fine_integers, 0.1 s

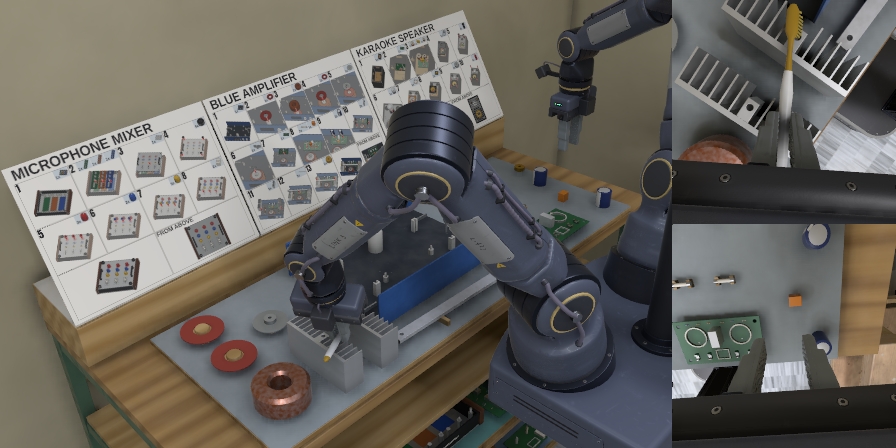R 406 -410 1013, 0 0 -100, -1 -100 0, 34. L 355 341 947, 15 -29 -94, -87 -49 1, 10. Base. Camera -377 949 1730, 65 -55 -51, -67 -74 -6
40569,-41043,101345,-31392,112,41,3373,35499,34054,94687,25312,-14811,4250,973,0,0,0

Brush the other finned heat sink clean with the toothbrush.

40561,-41042,101345,-31390,112,48,3373,39577,34124,94611,25429,-14780,4261,41,21,-8,-2
